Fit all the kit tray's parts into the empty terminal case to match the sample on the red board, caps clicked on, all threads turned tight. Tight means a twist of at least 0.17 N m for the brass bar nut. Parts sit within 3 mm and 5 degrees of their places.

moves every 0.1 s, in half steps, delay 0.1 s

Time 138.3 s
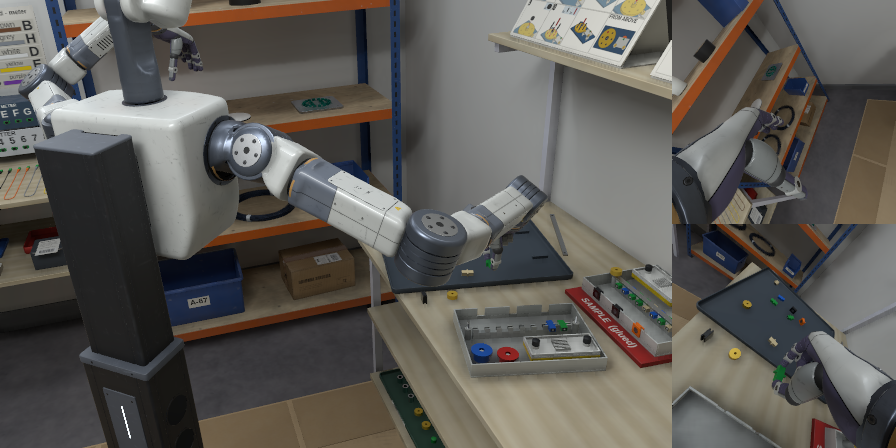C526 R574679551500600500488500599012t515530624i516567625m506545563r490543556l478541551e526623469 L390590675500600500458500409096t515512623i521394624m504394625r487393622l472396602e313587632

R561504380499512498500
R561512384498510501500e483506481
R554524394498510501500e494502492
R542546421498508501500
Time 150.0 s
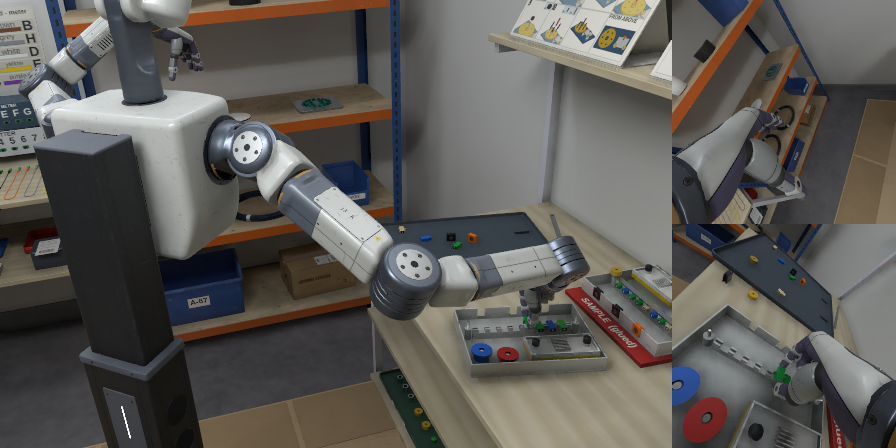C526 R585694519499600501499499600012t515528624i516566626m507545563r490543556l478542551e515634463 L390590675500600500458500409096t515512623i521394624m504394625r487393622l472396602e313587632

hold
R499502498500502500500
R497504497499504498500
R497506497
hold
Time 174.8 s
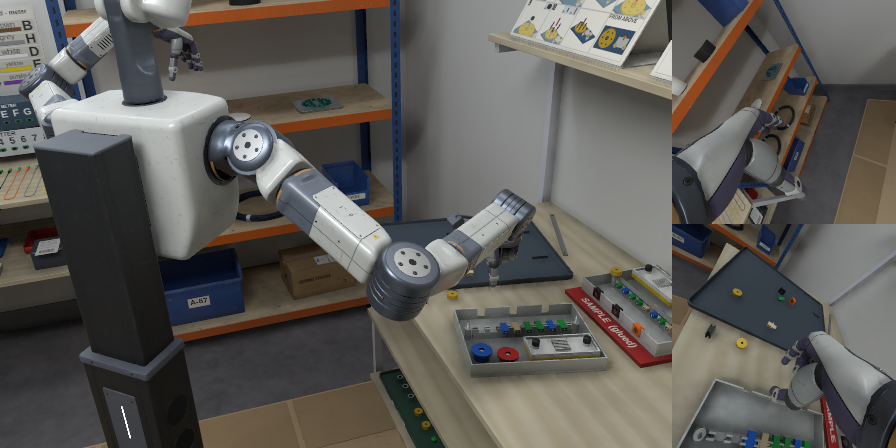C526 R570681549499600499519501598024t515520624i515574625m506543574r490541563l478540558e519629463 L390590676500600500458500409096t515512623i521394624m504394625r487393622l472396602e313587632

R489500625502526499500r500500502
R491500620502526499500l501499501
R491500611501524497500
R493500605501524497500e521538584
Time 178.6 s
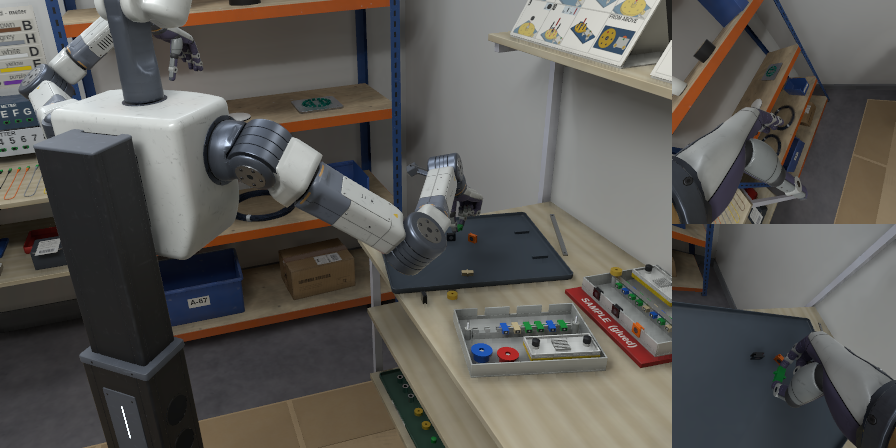C526 R566684610500600501559499581012t515528624i515566625m506543566r490540559l479540553e528643508 L390590676500600500458500409096t515512623i521394624m504394625r487393622l472396602e313587632

R503486366501476502500
R501498382498478501500e518412375
R500500400498480501500i502486495m500501499r500501499l500501499e516400397
R501500410499480503500e503420416
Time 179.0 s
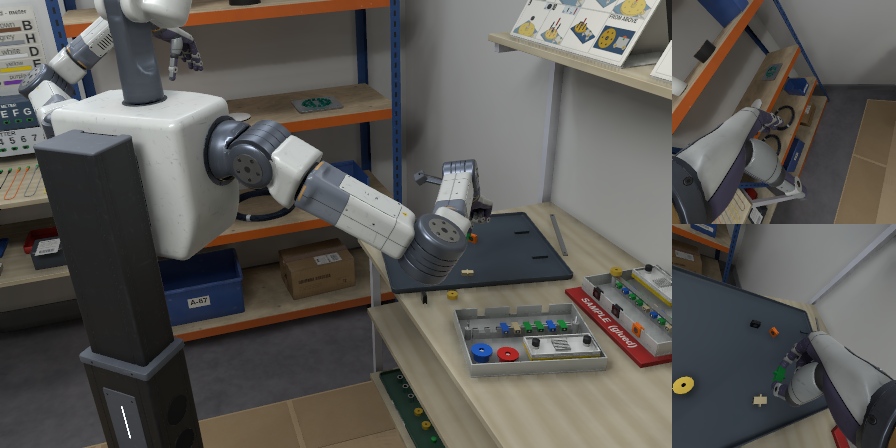C526 R566681588500600501548499588012t515528624i515566625m506543564r490541557l478541552e530633488 L390590675500600500458500409096t515512623i521394624m504394625r487393622l472396602e313587632

R501500410501478502500e477472423
R500502404501478502500m500501499r500501499e449530428
R501502393500478500500e435550430
R504500378500476500500e430542428
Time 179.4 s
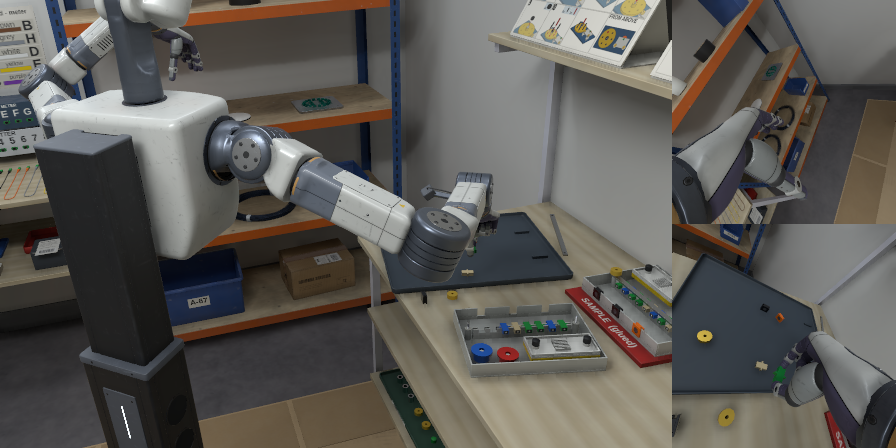C526 R565681568500600501533499595013t515528624i515565624m506545563r490542556l478541551e523628468 L390590676500600500458500409096t515512623i521394624m504394625r487393622l472396602e313587632

R504502368498474501500
R502502364498474501500
R502504364498474501500
R502512364500476500500
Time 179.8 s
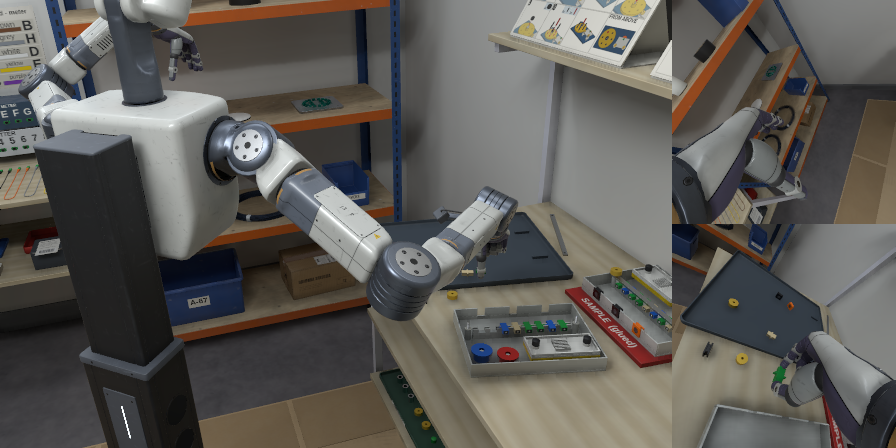C526 R566681546500600501518499598013t515528624i515565624m506545562r490543556l478541551e512632458 L390590675500600500458500409096t515512623i521394624m504394625r487393622l472396602e313587632

R502524373499480503500
R500544404499484503500
R502560438498488501500
R501560473498492501500
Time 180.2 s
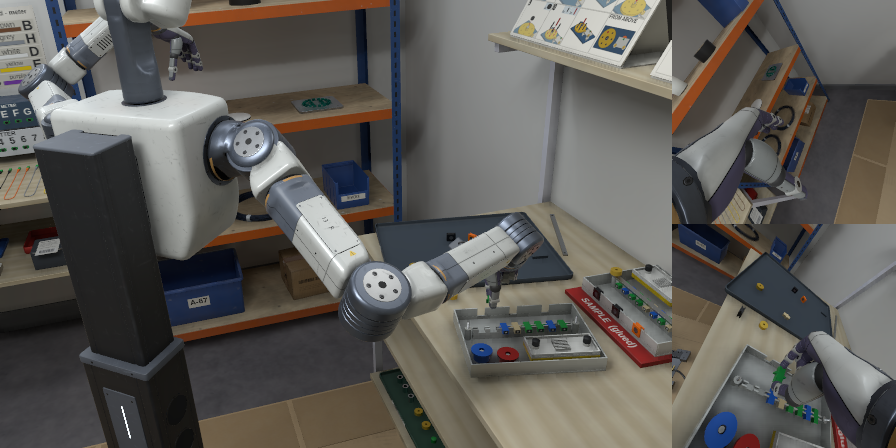C526 R566685522500600502504498600013t515527624i515565624m506545562r490543556l478541551e502635451 L390590675500600500458500409096t515512623i521394624m504394625r487393622l472396602e313587632

R501548493e501508506
R500526500
hold
hold
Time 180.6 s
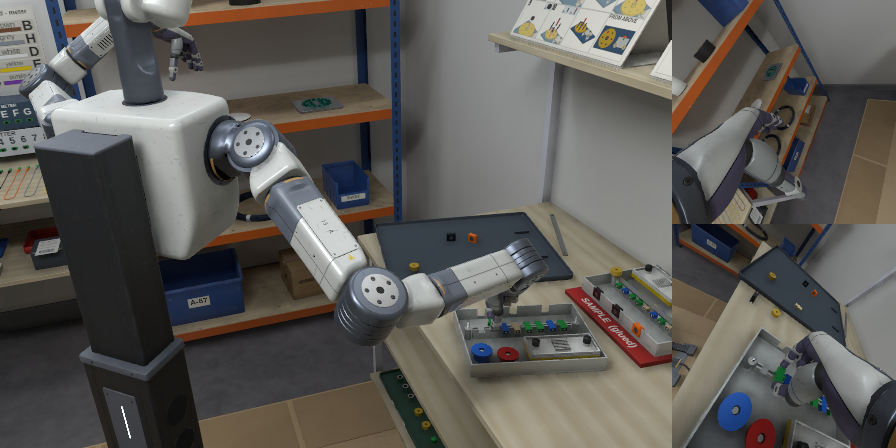C526 R566694518499600501501499600013t515527624i515565624m506545562r490543556l478541551e501637452 L390590676500600500458500409096t515512623i521394624m504394625r487393622l472396602e313587632

hold
hold
R501500502500498500500
R502502504499496498500
R502504504
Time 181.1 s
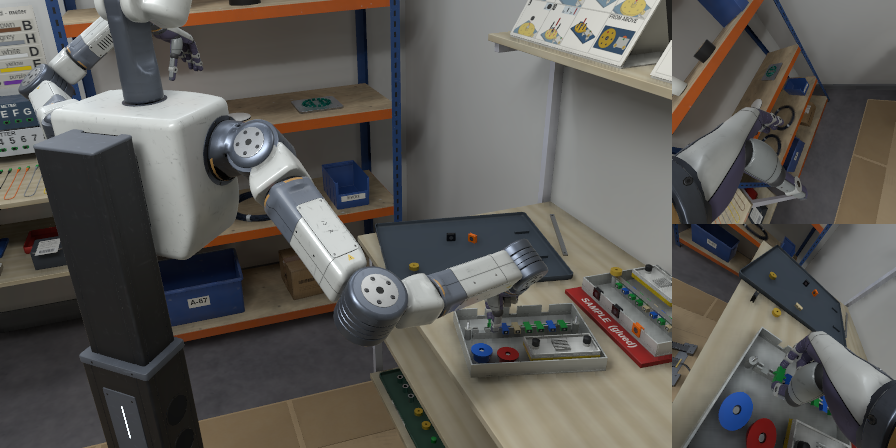C526 R566694518499600501500499600013t515527624i515565624m506545562r490543556l478541551e501637452 L390590676500600500458500409096t515512623i521394624m504394625r487393622l472396602e313587632

R499506503
R501506502
R500506500
R500506500
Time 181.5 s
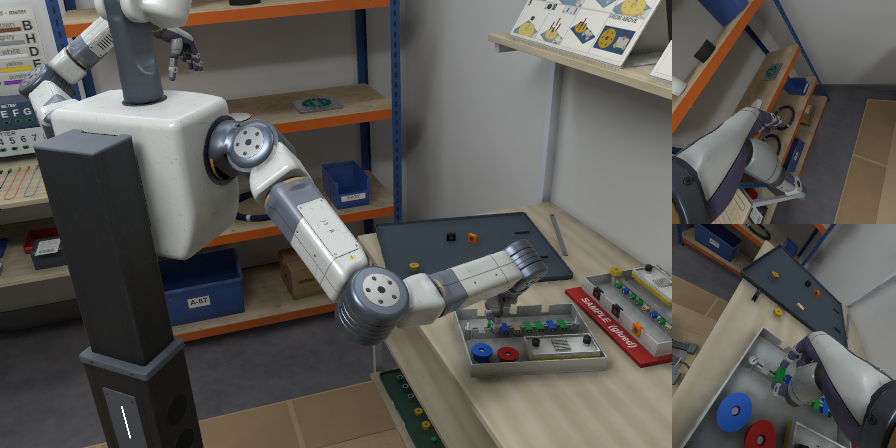C526 R566695519500600501499499600013t515527624i515565624m506545562r490543556l478541551e501638452 L390590676500600500458500409096t515512623i521394624m504394625r487393622l472396602e313587632

R500510500
R500510500
R500508500
R500504500
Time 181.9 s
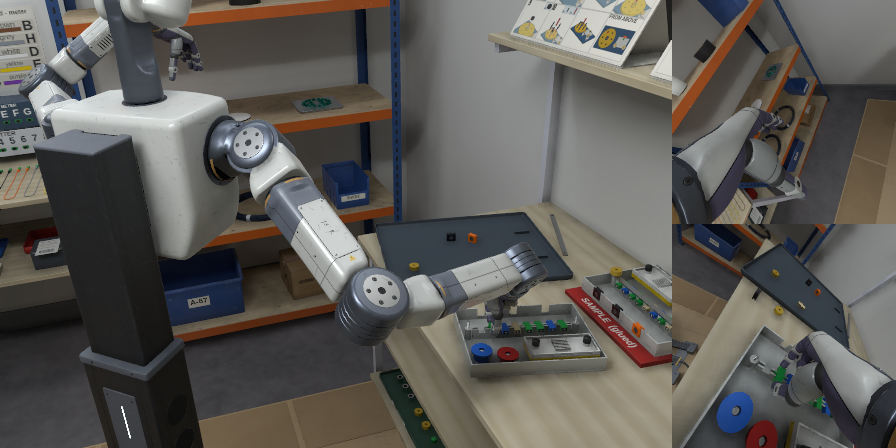C526 R566697519500600501499499600013t515527624i515565624m506545562r490543556l478541551e501638453 L390590675500600500458500409096t515512623i521394624m504394625r487393622l472396602e313587632

hold
hold
Rt500514496i502488497
R500498500t500506499i501495499
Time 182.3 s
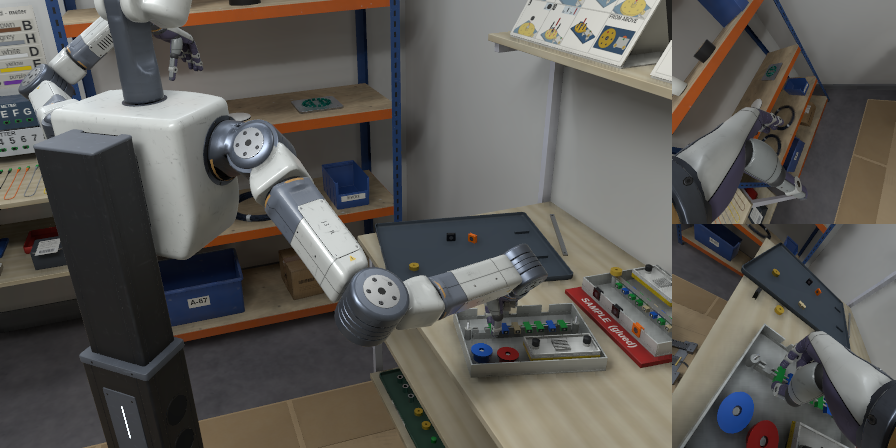C526 R566697519500600501499499600013t515527624i515565624m506545562r490543556l478541551e501639453 L390590676500600500458500409096t515512623i521394624m504394625r487393622l472396602e313587632

R500496500t500499500i500501500
R500492500t500497500i500502500
R500476500t501495500i500504500
R500456504500504500500t500494500i500506500m500499504r500498502l500499502
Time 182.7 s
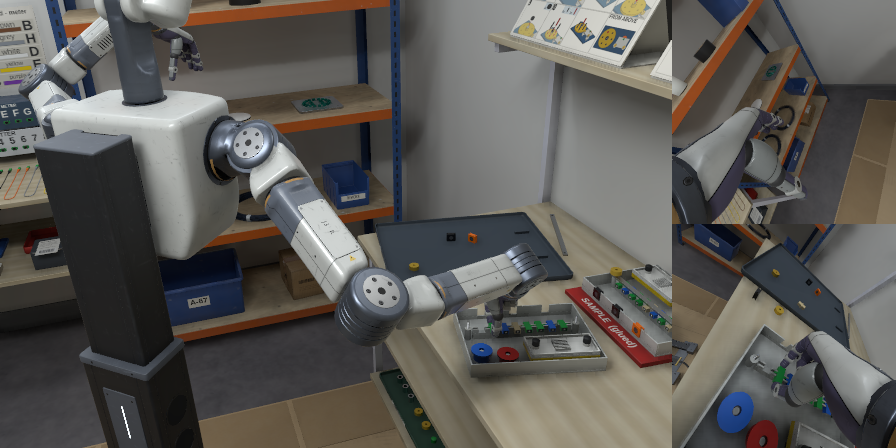C526 R566697518500600501499499600016t515526624i515567625m506545562r490543556l478541551e501638453 L390590675500600500458500409096t515512623i521394624m504394625r487393622l472396602e313587632

R499438522500520500500m500499506r500498506l500499503
R498432545500536500500r500500505l501497504
R498446571500552500500m500500506r500499503l501499505
R498468590500562500500m500500506r500500502
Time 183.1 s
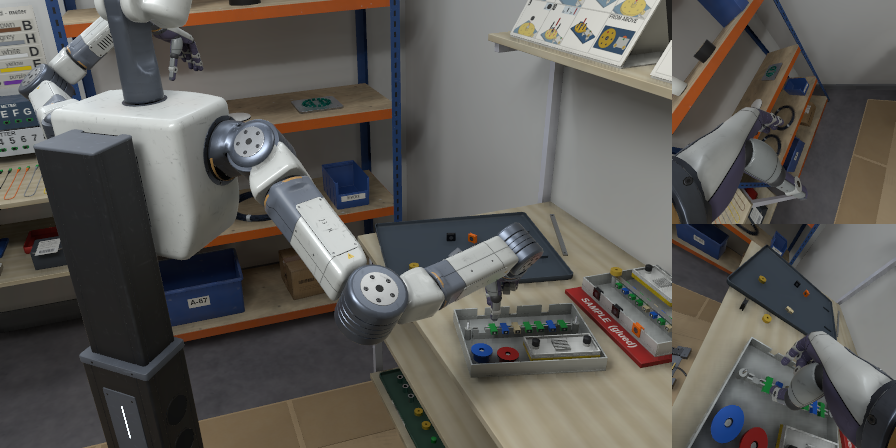C526 R566686522500600501511499599023t515520624i515573625m506544568r490541561l478540554e501636451 L390590675500600500458500409096t515512623i521394624m504394625r487393622l472396602e313587632

R496488597500566500500r500500502l500500503
R497494595500566500500m500500503r500501503
R497498589500566500500i500501500r500500502l500500502
R498500586500568500500r500500502
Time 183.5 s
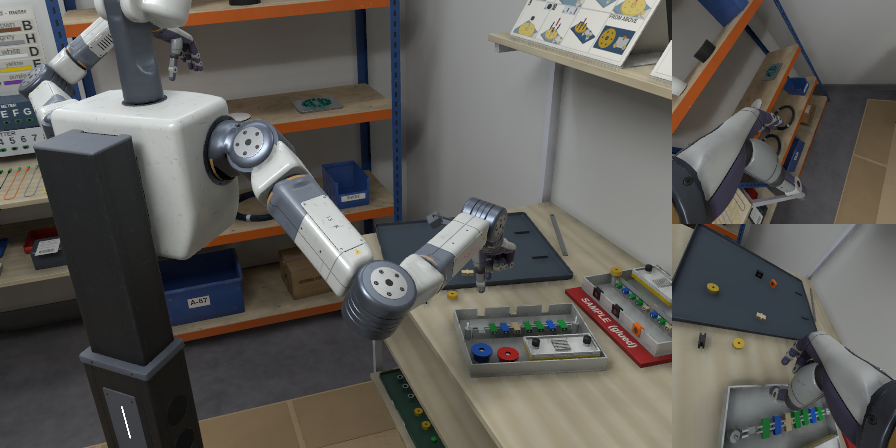C526 R566682540500600500551500586024t515520624i515573625m506544573r490541563l478539558e505636454 L390590676500600500458500409096t515512623i521394624m504394625r487393622l472396602e313587632

R499500583502568499500
R500500585502568499500r500499501
R498500586502568499500
R499502590500568500500
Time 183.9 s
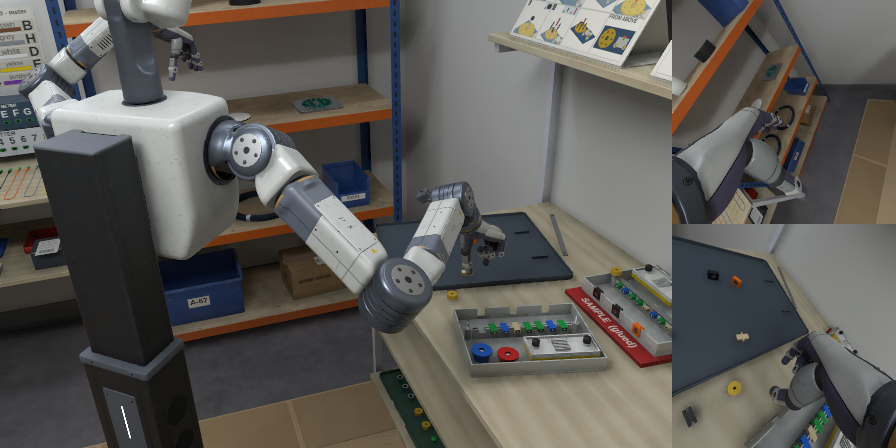C526 R565682559500600500587500550024t515520624i515574625m506544574r490540565l478539560e514645472 L390590675500600500458500409096t515512623i521394624m504394625r487393622l472396602e313587632

R498508592500566500500
R499516594499564498500
R497536580499558498500
R497552558499546498500
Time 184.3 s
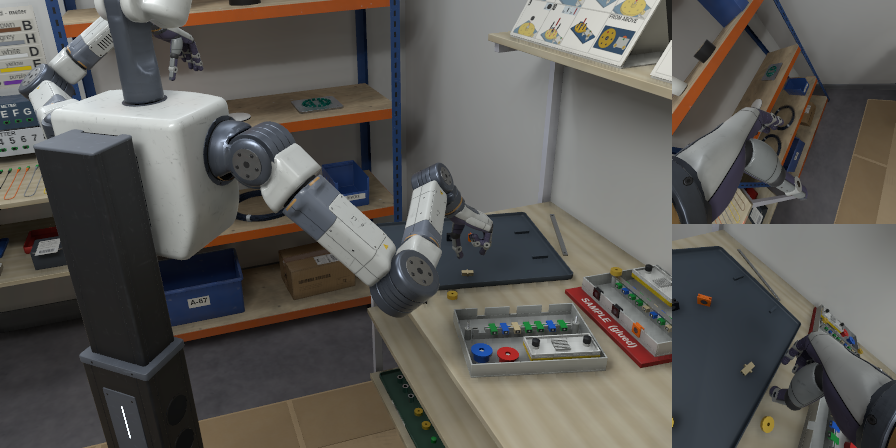C526 R565684574500600500599500513024t515520624i515574625m506544574r490540566l478539560e517652492 L390590675500600500458500409096t515512623i521394624m504394625r487393622l472396602e313587632

R498556531500530500500
R498546512500516500500
R500526500
R499512498500502500500
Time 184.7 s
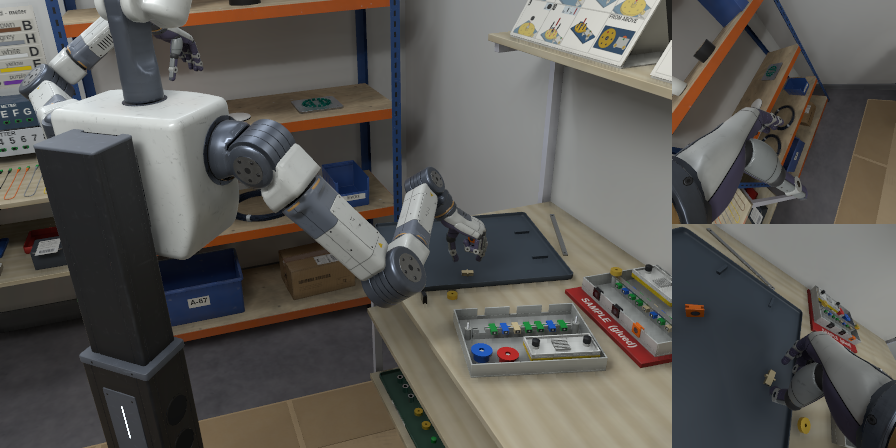C526 R565693582500600500599500489024t515520624i515574625m506544574r490540566l478539560e514659507 L390590676500600500458500409096t515512623i521394624m504394625r487393622l472396602e313587632

hold
hold
hold
hold
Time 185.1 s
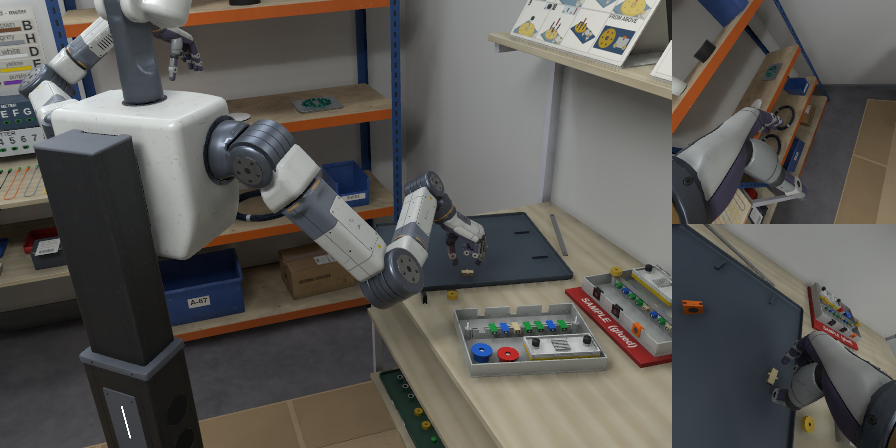C526 R565695582500600500599500488024t515520624i515574625m506544574r490540566l478539560e513659507 L390590676500600500458500409096t515512623i521394624m504394625r487393622l472396602e313587632

R502512499
R504524498
R502534499
R502530499
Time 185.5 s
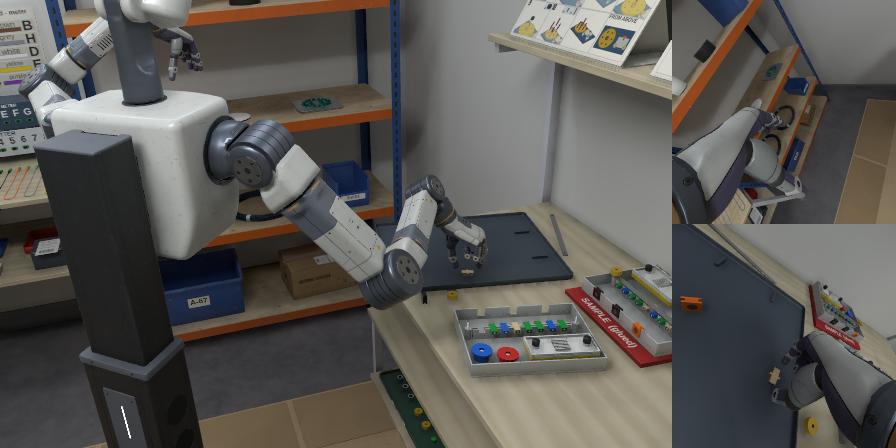C526 R566698582500600500599500488024t515520624i515574625m506544574r490540566l478539560e513660507 L390590675500600500458500409096t515512623i521394624m504394625r487393622l472396602e313587632

R500524500
R500514500
hold
Rt500501500
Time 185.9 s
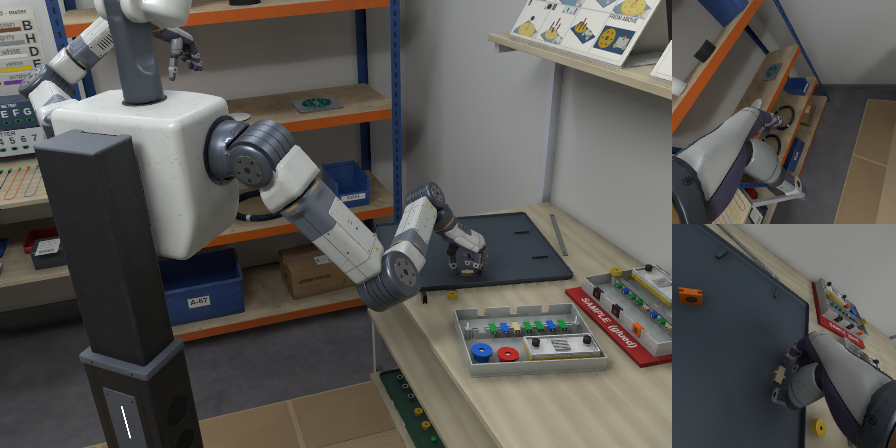C526 R566701582500600500599500488024t515520624i515574625m506544574r490540566l478539560e512661507 L390590675500600500458500409096t515512623i521394624m504394625r487393622l472396602e313587632

Rt501506499i501495500m500500499r500500499l500500499
Rt501511498i501491499m500500497r500500497l501500497
Rt501513498i501489498
Rt501513497i501487497m500500497r500500497
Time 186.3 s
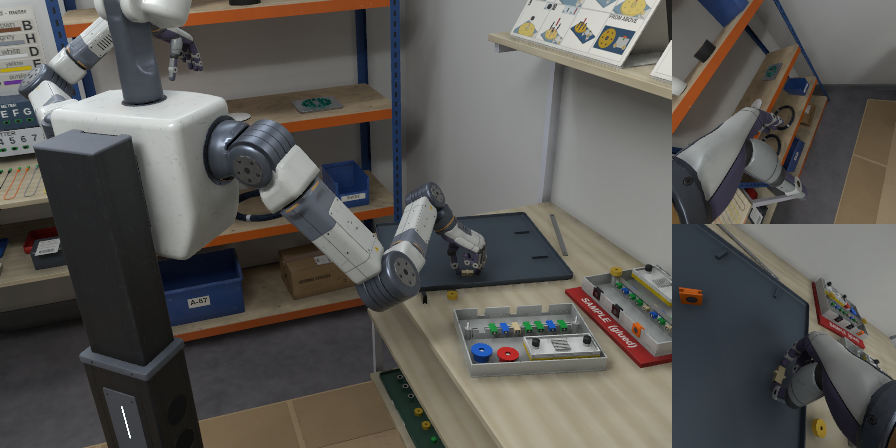C526 R566701582500600500599500488015t515527623i516569624m506544572r490540564l479539558e511661507 L390590675500600500458500409096t515512623i521394624m504394625r487393622l472396602e313587632

Rt501511498i501488498m500500497r500500497l501500498
R500490500t501511497i501488497m500500497l500500498
R500470500500498500500t501512497i502488497m500500497r500500497l500500498
R501440497502488499500t501513497i502487497m500500497r500500497l500500498
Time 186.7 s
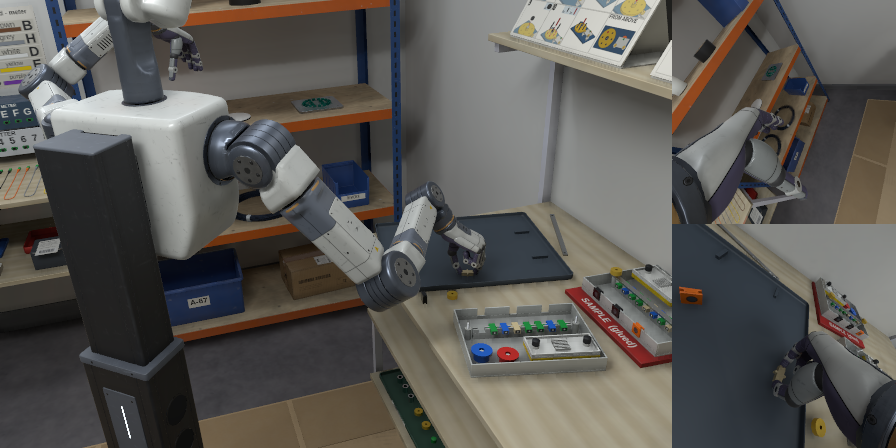C526 R566701582500600500599500488012t516529623i515567624m507544569r491540561l479539555e512661507 L390590676500600500458500409096t515512623i521394624m504394625r487393622l472396602e313587632

R499418487500474500500m500500497l500501498e531468461
R499416461500458500500t501514497m500500497r499501498l500501498
R498432429500444500500
R494458407501436502500i501486496m500501498l500501498
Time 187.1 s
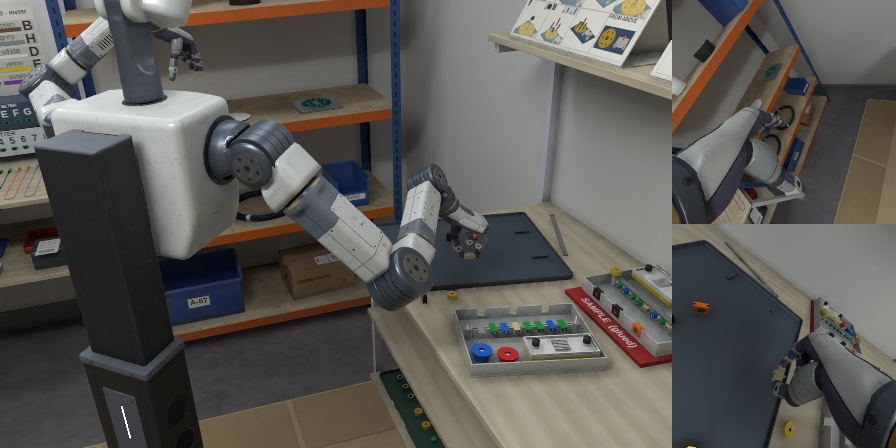C526 R565685576501600500599499514011t515529624i516567625m507544565r490540558l479540553e517653493 L390590676500600500458500409096t515512623i521394624m504394625r487393622l472396602e313587632

R492476401501432502500m500501498r500501499
R492490405501430502500
R493496409500432500500
R494498411500434500500r500501499l500501500
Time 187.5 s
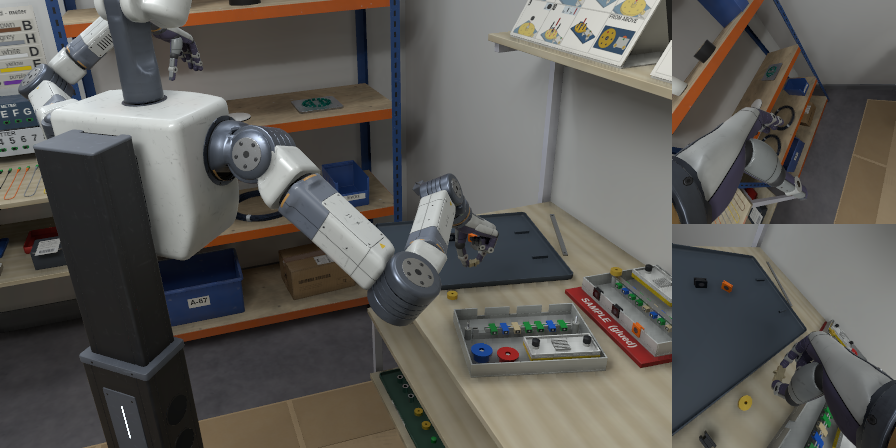C526 R564682557500600500582500557012t515529624i515567625m507545563r490541557l478541551e513639465 L390590675500600500458500409096t515512623i521394624m504394625r487393622l472396602e313587632

R494500411500434500500
R495502408500434500500e455460430
R495502404500434500500e451482447
R494506400498434501500e448508466
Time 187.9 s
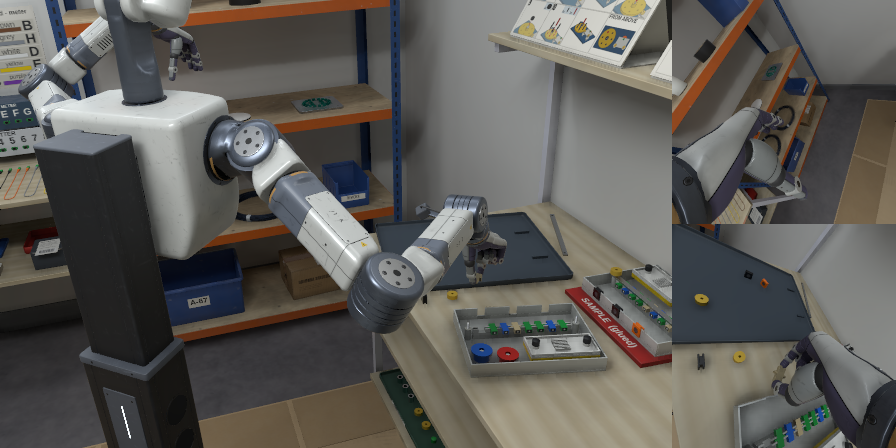C526 R562682541500600500554500584012t515529624i515567625m507545563r490542556l478542551e507632453 L390590675500600500458500409096t515512623i521394624m504394625r487393622l472396602e313587632

R493510398500434500500e449530483
R493524407500438500500e463530494
R494544426501446502500e483520501
R495556454499460503500e501510506
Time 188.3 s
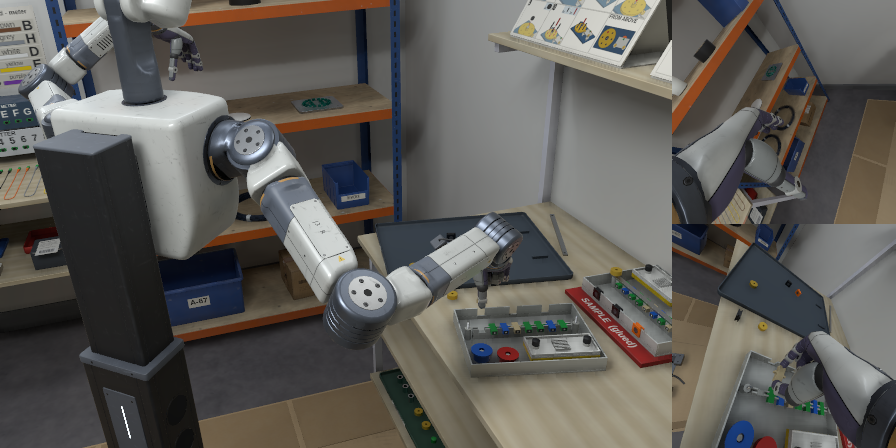C526 R561684522501600501515499599012t515529624i515567625m507545563r490542556l478542551e497636448 L390590675500600500458500409096t515512623i521394624m504394625r487393622l472396602e313587632

R498556479498476501500e504510509
R500538496500488500500e504508509
R500518500500496500500
hold
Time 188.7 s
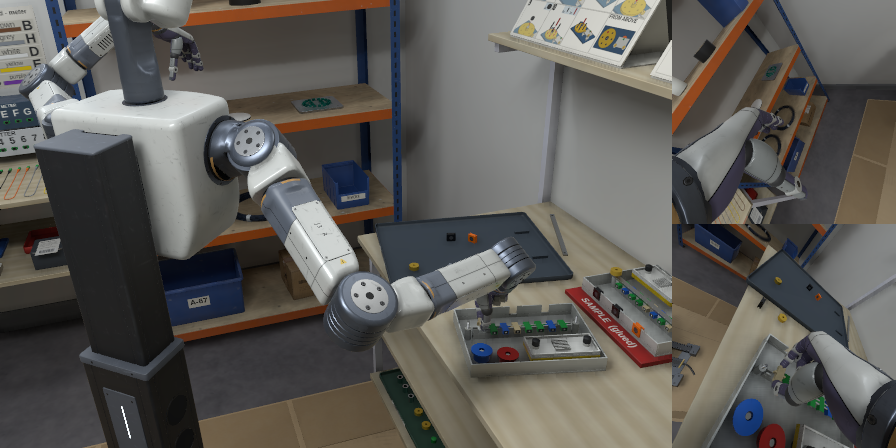C526 R561694518500600501499499600012t515529624i515567625m507545563r490542556l478542551e497638449 L390590676500600500458500409096t515512623i521394624m504394625r487393622l472396602e313587632

hold
hold
R501502502
R499504503496498502500
R499506503
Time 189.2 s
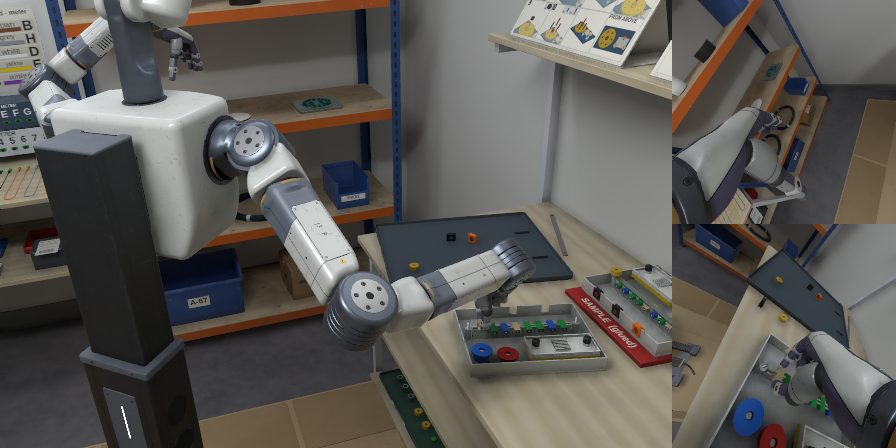C526 R561694518500600501499499600012t515529624i515567625m507545563r490542556l478542551e497638449 L390590675500600500458500409096t515512623i521394624m504394625r487393622l472396602e313587632

R498506501496498502500
R500506500
R500506500t500514496r500501500
R500506500
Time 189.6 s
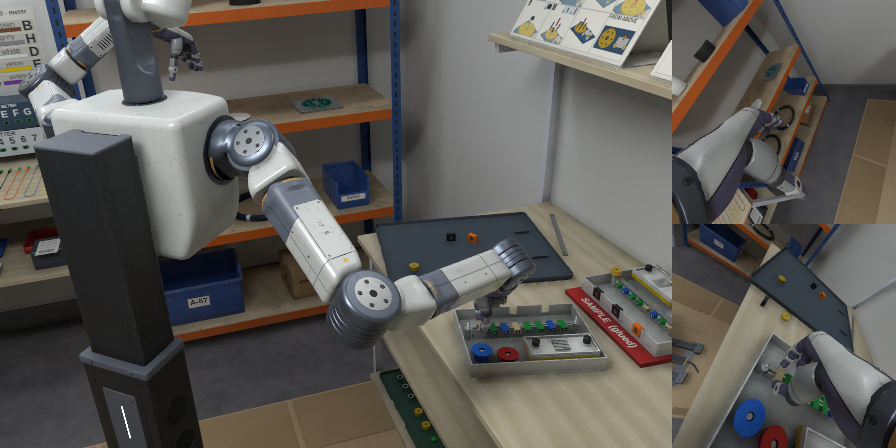C526 R561695518499600498498502600012t515529624i515567625m507545563r490542556l478542551e498638450 L390590676500600500458500409096t515512623i521394624m504394625r487393622l472396602e313587632

R500510500
R500510500
R500510500
R500506500
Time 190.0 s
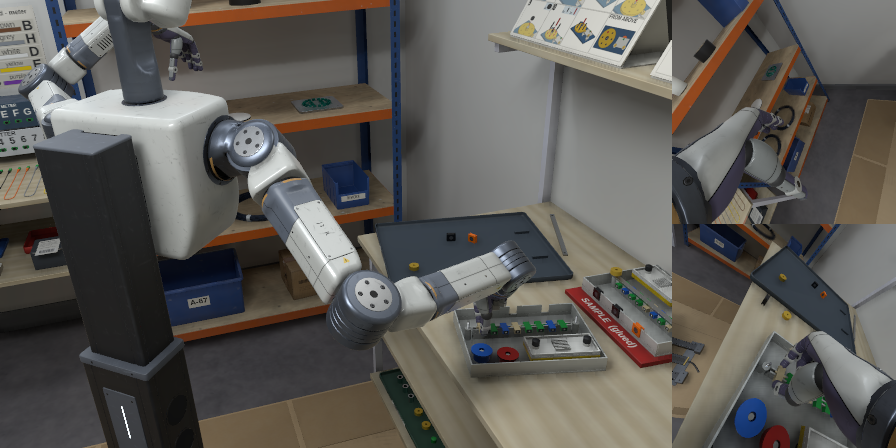C526 R561697518499600498498502600012t515529624i515566625m507545563r490543556l478542551e498638450 L390590675500600500458500409096t515512623i521394624m504394625r487393622l472396602e313587632

hold
R500502500
hold
hold
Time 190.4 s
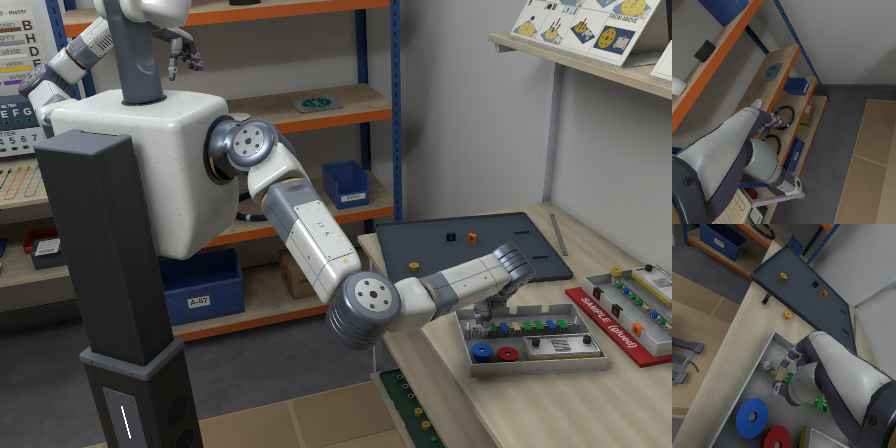C526 R561697518499600498498502600012t515529624i515566625m507545563r490543556l478542551e498638450 L390590675500600500458500409096t515512623i521394624m504394625r487393622l472396602e313587632

R500500500t500507498i501493498
Rt499500500i500499500
R500498500t500498500i500502500
R500494500t500497500i500504500
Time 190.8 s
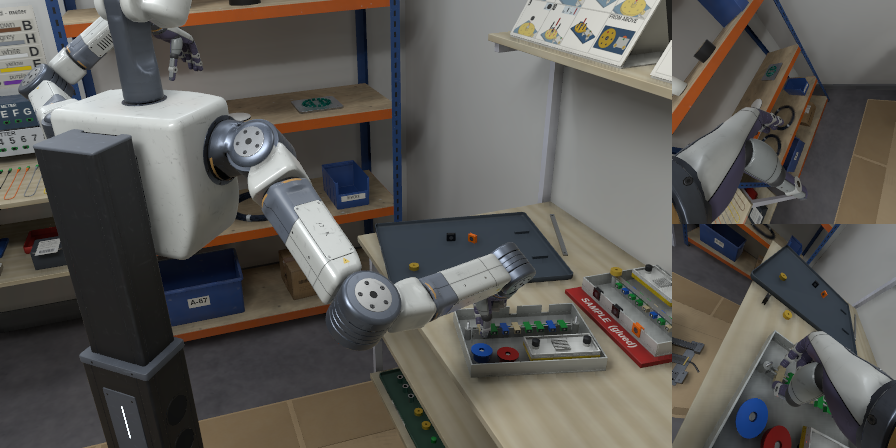C526 R560697518499600498498502600014t514527624i515568625m507545563r490543556l478542551e498638450 L390590676500600500458500409096t515512623i521394624m504394625r487393622l472396602e313587632

R500478500i500503500
R500458500
R501438502t500497500m500499505r500499502l501498502
R499428503t501497500m500499506r500498506l500499503
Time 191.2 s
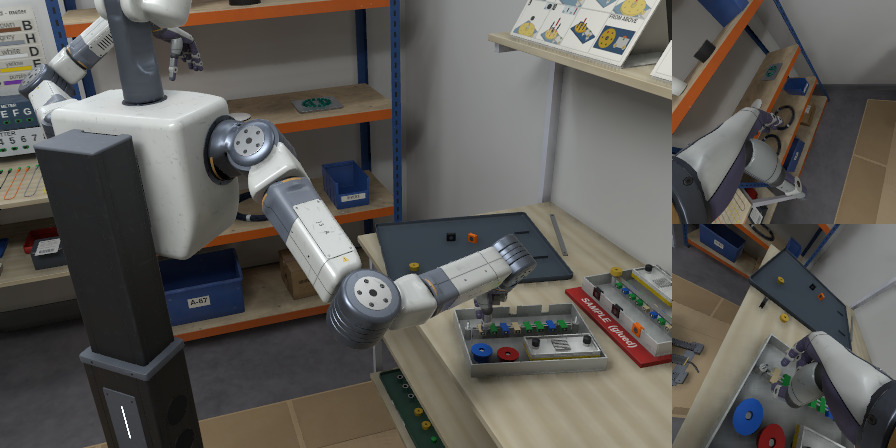C526 R561692518499600498498502600018t514525624i515571625m507545563r490543556l478542551e498637450 L390590676500600500458500409096t515512623i521394624m504394625r487393622l472396602e313587632

R500430500m500500506r500499504l500499504
R500444500m500500506r500499503l500499503
R500468500m500500502r500500502l501497504e503500501
Rm500500502l501498503
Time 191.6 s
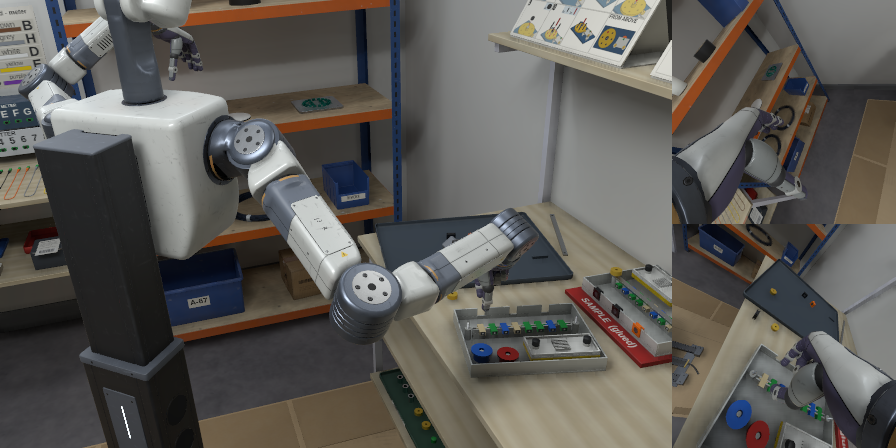C526 R560679518499600498498502600020t515523624i515571625m507544571r490541561l478540555e499634448 L390590676500600500458500409096t515512623i521394624m504394625r487393622l472396602e313587632

Rm500500502r500500502
Rr500500502l500500502
hold
Rt500499501i500502501
Rt500492502i500511502m499500501r500500501
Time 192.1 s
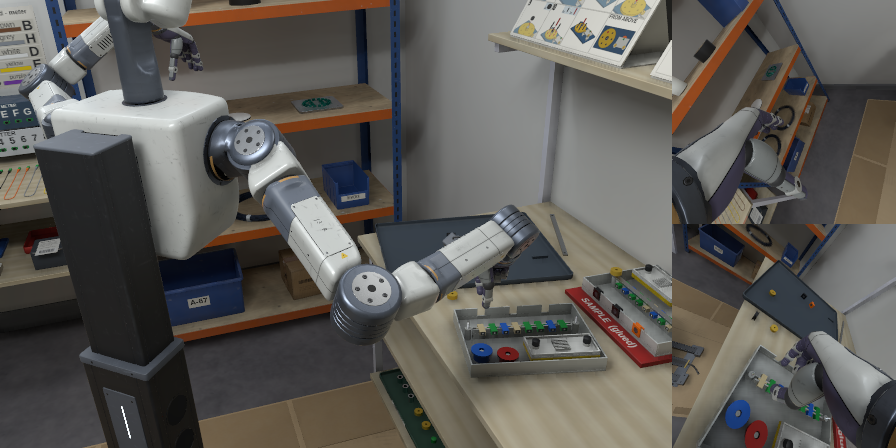C526 R560679518499600498498502600020t515523624i515571625m507544573r490541564l479538559e499634448 L390590676500600500458500409096t515512623i521394624m504394625r487393622l472396602e313587632

Rt500480502i500521502
Rt500471499i500526499
Rt500473497i500524496m500500501r500499501l500501500
hold
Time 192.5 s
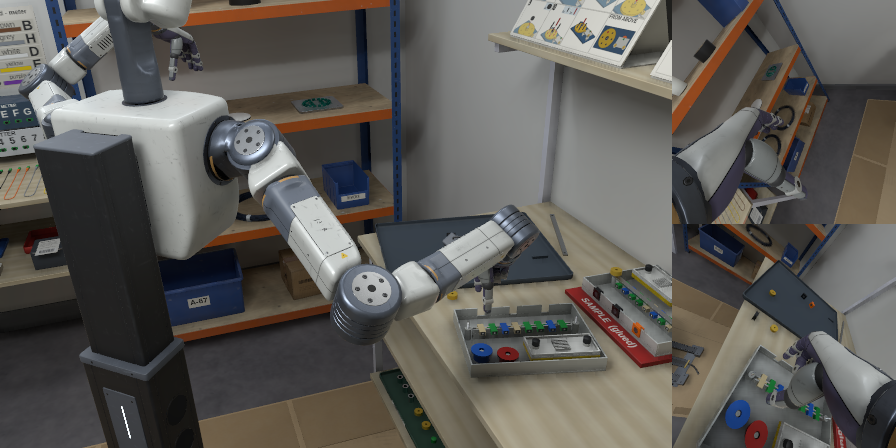C526 R560679518499600498498502600048t515505626i515591627m506544574r490541565l479538559e499634448 L390590676500600500458500409096t515512623i521394624m504394625r487393622l472396602e313587632

hold
hold
hold
hold
B502497502
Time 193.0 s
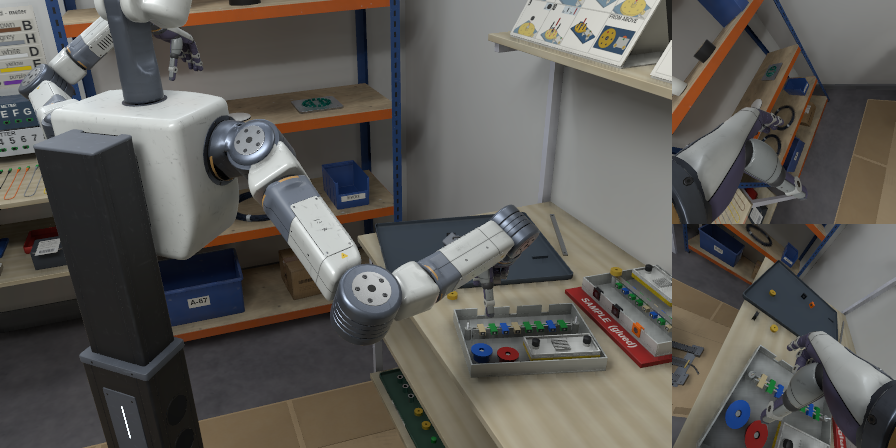C526 R560679518499600498498502600072t515488623i515606623m506544574r490540566l478539559e499634448 L390590676500600500458500409096t515512623i521394624m504394625r487393622l472396602e313587632

B508489508
R502500499 L502500499 B518478518
B528467527
B534458533
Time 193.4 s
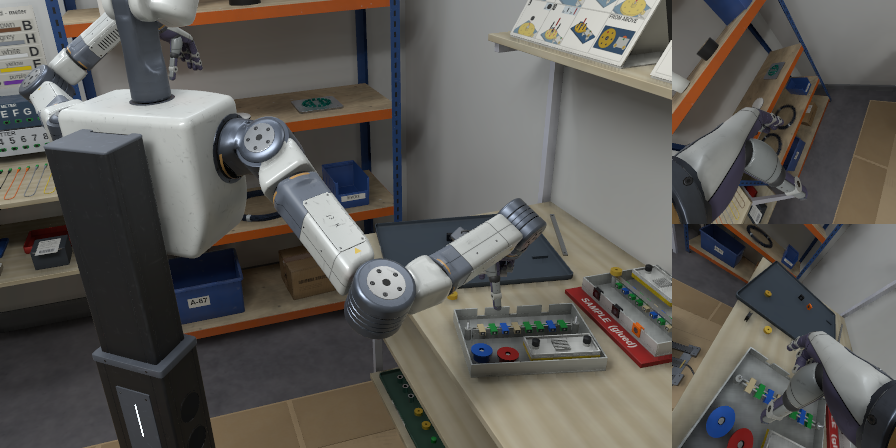C526 R567678525500600499495501600072t515488623i515606623m506544574r490540566l478539559e506634452 L390590676501600500461500408096t515512623i521394624m504394625r487393622l472396602e316587631

B535453536
L504500500 B534452536
B529457532
B523465526
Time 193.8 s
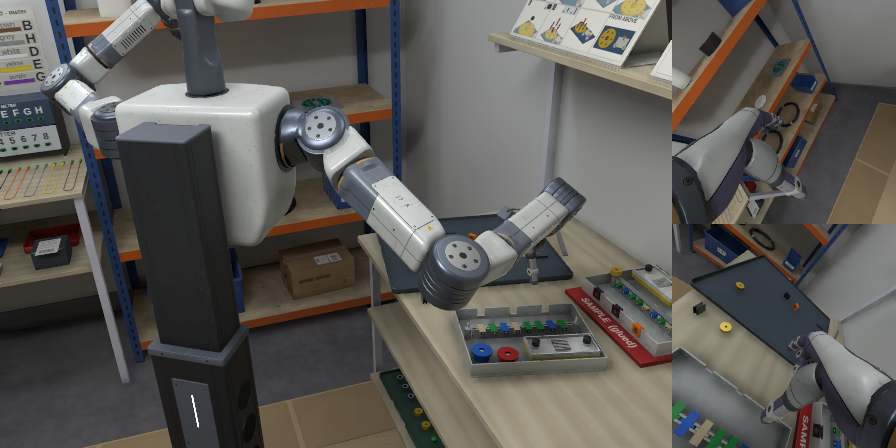C526 R592679551499600498484502599072t515488623i515606623m506544574r490540566l478539559e541634472 L401590681500600500472500404096t515512623i521394624m504394625r487393622l472396602e331587627

B514478517
B505491507
hold
hold
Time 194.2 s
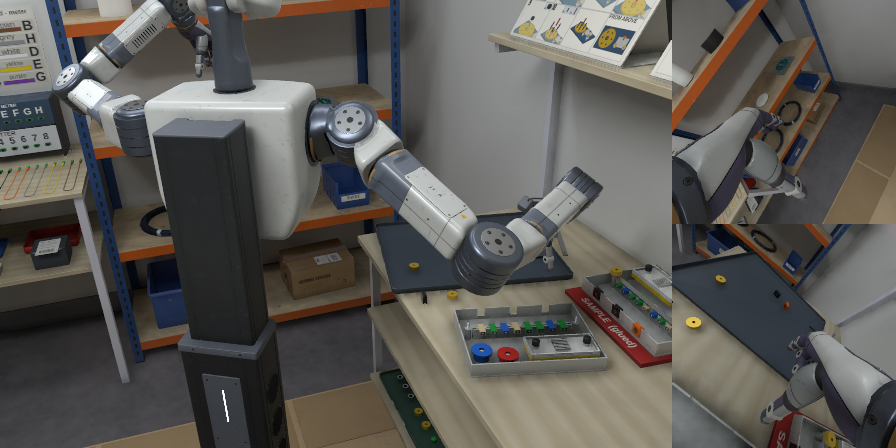C526 R599679558499600498480502598072t515488623i515606623m506544574r490540566l478539559e550634478 L403590682499600500475499403096t515512623i521394624m504394625r487393622l472396602e335587626

R497498497
hold
hold
hold
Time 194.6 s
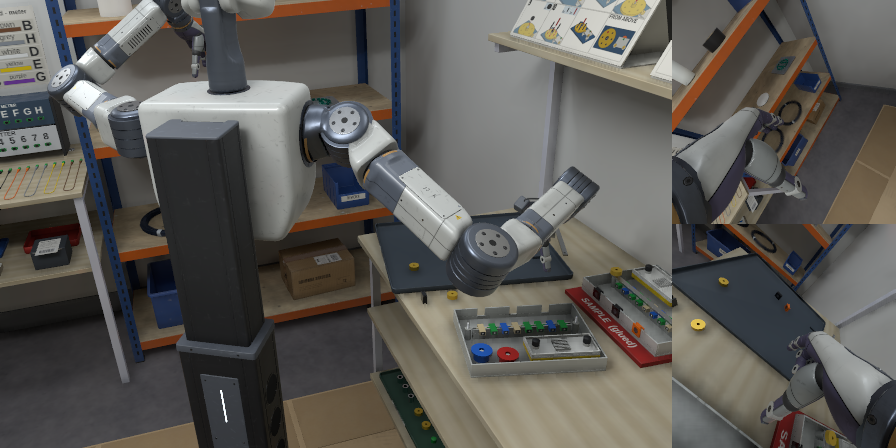C526 R597679557499600498481502598072t515488623i515606623m506544574r490540566l478539559e549634477 L402590682500600500475500403096t515512623i521394624m504394625r487393622l472396602e334587626

hold
hold
hold
hold
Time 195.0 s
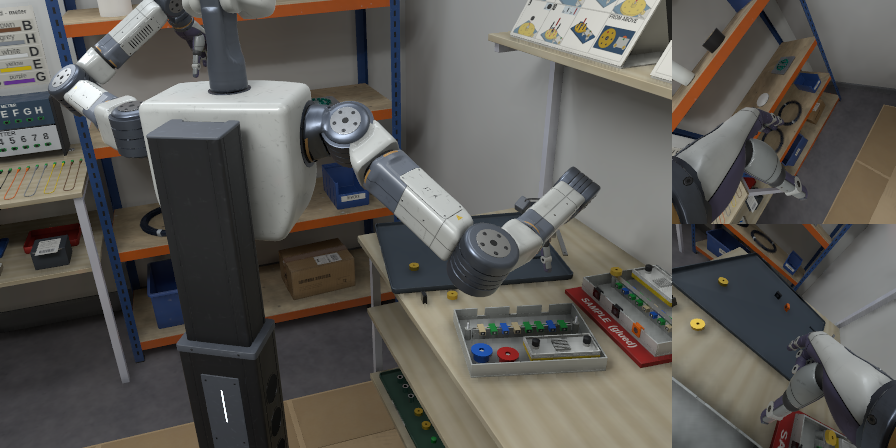C526 R597679557499600498481502598072t515488623i515606623m506544574r490540566l478539559e549634477 L402590681500600500475500403096t515512623i521394624m504394625r487393622l472396602e334587626

hold
hold
hold
R511500519t500508501i500485502
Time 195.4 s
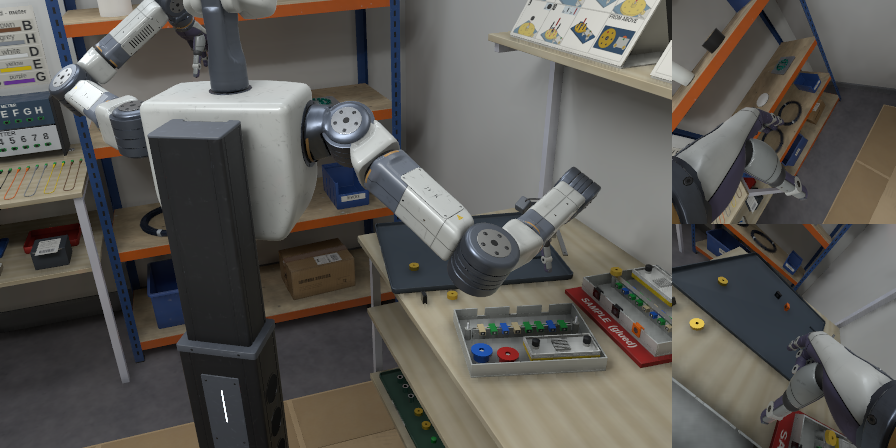C526 R598679557499600498481502598072t515488623i515606623m506544574r490540566l478539559e549634477 L402590682500600500475500403096t515512623i521394624m504394625r487393622l472396602e334587626

R523502542500504500500t500512502i500482498
R536502569500518500500t500514501i500484496
R545504583500536500500t500511497i501486484
R549504592499552498500t500510491i501489485
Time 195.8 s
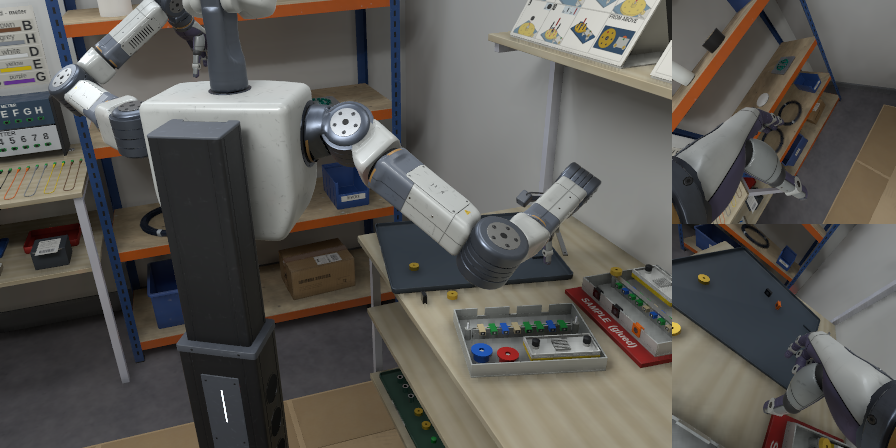C526 R604679569499600498492502600046t515503624i515584619m506544574r490540566l478539559e556634484 L402590682500600500475500403096t515512623i521394624m504394625r487393622l472396602e334587626

R549502592499562498500t500512484i501490489
R547502589501566497500t500510485i501490496e541480545
R545502585501568497500t501512490i501489500e540478548
R542504582501568497500t502511496i501495500
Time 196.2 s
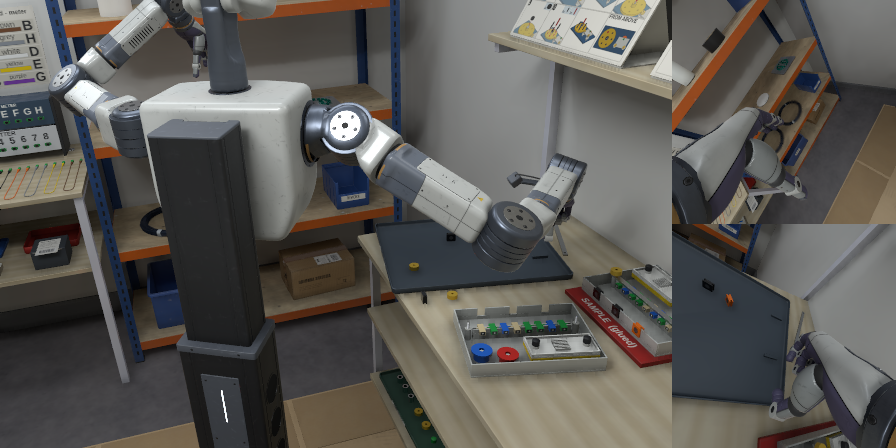C526 R612680584498600498529503596028t516515609i517572608m506544574r490540566l478539559e563632491 L402590682500600500475500403096t515512623i521394624m504394625r487393622l472396602e334587626

R540502578501568497500t502510499i501496500
R539504575501568497500t500502499i500499499
R539502575501568497500i500496498m500500498r500500499l501500499
R537502571501566497500t500501500i500499500m501500500r499500500l501500500
